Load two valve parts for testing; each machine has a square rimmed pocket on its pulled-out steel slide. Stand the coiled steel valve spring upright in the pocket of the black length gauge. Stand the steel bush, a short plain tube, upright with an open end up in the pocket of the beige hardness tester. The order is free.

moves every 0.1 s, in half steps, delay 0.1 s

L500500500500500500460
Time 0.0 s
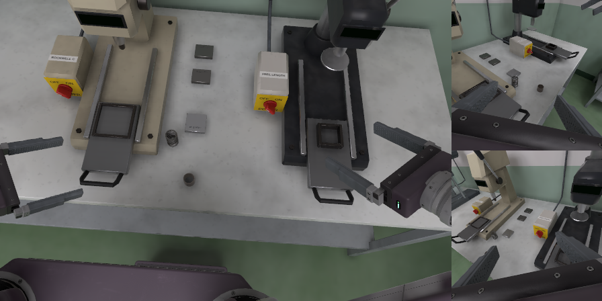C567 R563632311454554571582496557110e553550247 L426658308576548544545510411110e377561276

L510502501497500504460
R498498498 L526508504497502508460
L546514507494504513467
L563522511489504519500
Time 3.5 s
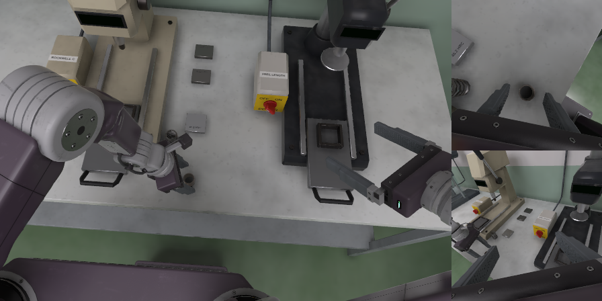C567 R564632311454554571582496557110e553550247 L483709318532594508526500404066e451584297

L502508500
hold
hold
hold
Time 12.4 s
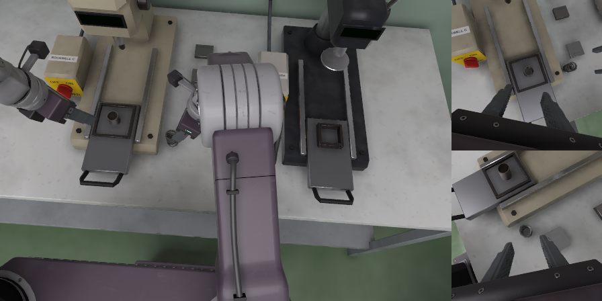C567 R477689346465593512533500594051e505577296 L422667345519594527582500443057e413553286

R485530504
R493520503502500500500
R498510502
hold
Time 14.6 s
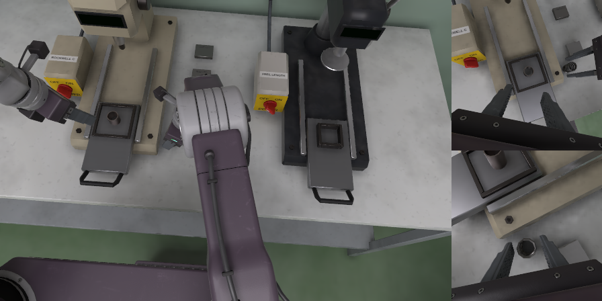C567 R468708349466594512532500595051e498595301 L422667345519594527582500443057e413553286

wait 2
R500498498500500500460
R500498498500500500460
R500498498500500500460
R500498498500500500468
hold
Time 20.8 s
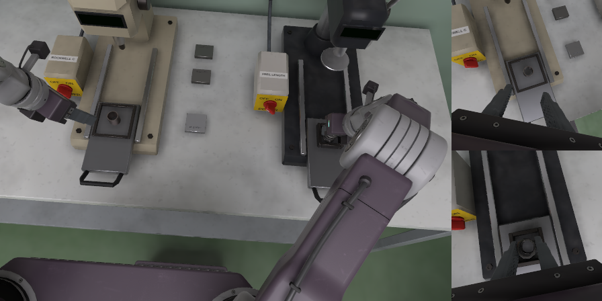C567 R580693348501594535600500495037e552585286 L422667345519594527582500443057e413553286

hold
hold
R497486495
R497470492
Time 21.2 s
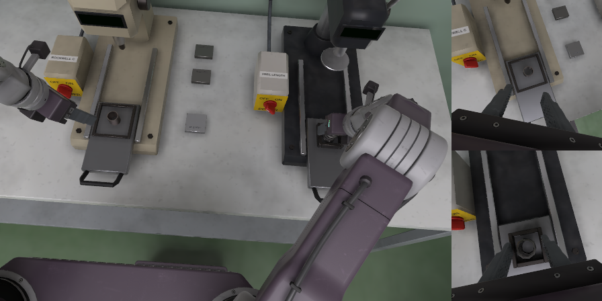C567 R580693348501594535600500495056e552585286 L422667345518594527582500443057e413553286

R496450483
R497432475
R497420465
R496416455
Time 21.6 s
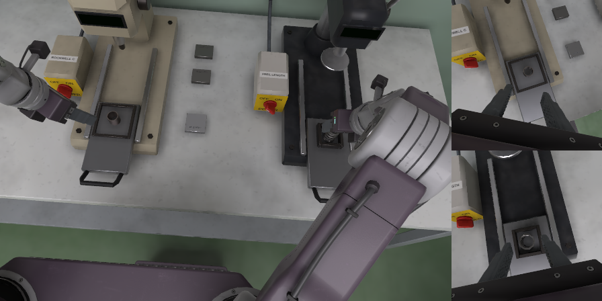C567 R580681344502593536600500495056e550576283 L422667345518594527582500443057e413553286

R497422451
R497434451
R496452459
R496468469
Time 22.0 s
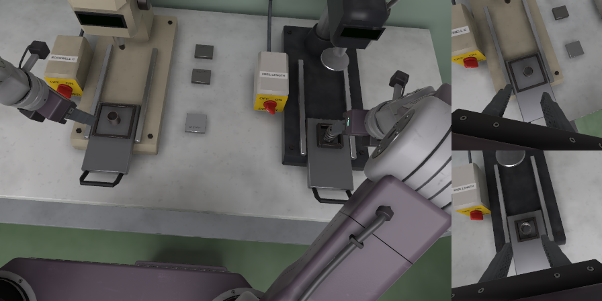C567 R579666335502593536600500495056e547562274 L422667345519594527582500443057e413553286

R497482481
hold
hold
hold
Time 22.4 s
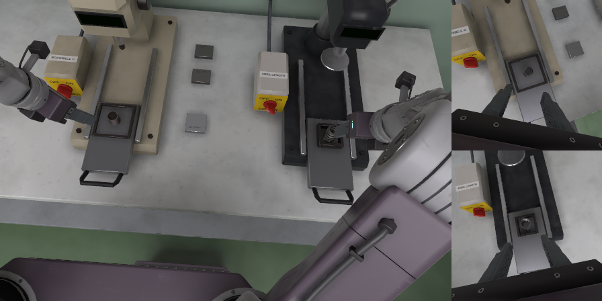C567 R579663332502593535600500495056e546558271 L422667345519594527582500443057e413554286

hold
hold
hold
hold
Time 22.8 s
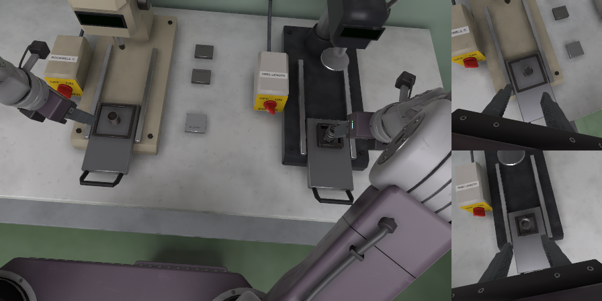C567 R579663332501594535600500495056e546558271 L422667345519594527582500443057e413553286

hold
hold
hold
hold
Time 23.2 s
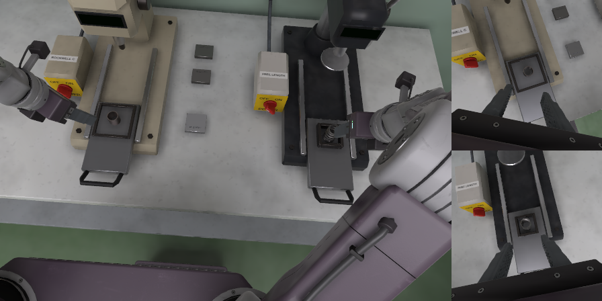C567 R579663332501594535600500495056e546558271 L422667345519594527582500443057e413553286

done
